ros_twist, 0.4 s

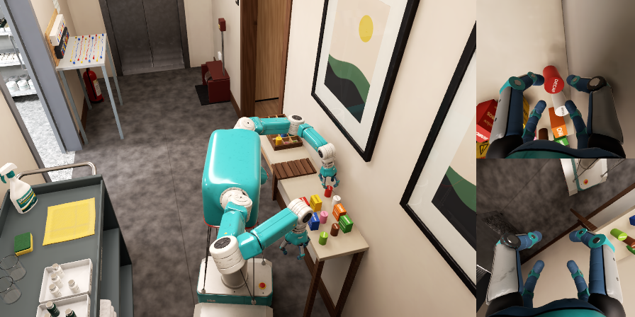R 264 -411 1130, 0 -1 -100, 91 41 0, 59, tips 0 -36 123, 36 0 123, 0 36 123, -36 0 123. L 502 148 947, 20 -4 -98, 60 79 9, 50, tips 0 31 123, 32 0 123, 0 -32 123, -31 0 123. Base. Camera 100 -1239 2276, -4 76 -65, 100 5 -1

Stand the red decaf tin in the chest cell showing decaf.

right_twist: {linear: {x: 0.000, y: 0.000, z: 0.000}, angular: {x: 0.00, y: 0.00, z: 0.00}}
right_gripper: {position: 0.060}
right_thumb: {thumb_x: 0.000, thumb_y: 0.000, thumb_z: 0.000}
right_index: {index_x: 0.000, index_y: 0.000, index_z: 0.000}
right_middle: {middle_x: 0.000, middle_y: 0.000, middle_z: 0.000}
right_ring: {ring_x: 0.000, ring_y: 0.000, ring_z: 0.000}
left_twist: {linear: {x: 0.008, y: -0.009, z: -0.003}, angular: {x: 0.00, y: 0.00, z: 0.00}}
left_gripper: {position: 0.050}
left_thumb: {thumb_x: 0.000, thumb_y: 0.000, thumb_z: 0.000}
left_index: {index_x: 0.000, index_y: 0.000, index_z: 0.000}
left_middle: {middle_x: 0.000, middle_y: 0.000, middle_z: 0.000}
left_ring: {ring_x: 0.000, ring_y: 0.000, ring_z: 0.000}
cmd_vel: {linear: {x: 0.000, y: 0.000}, angular: {z: 0.000}}
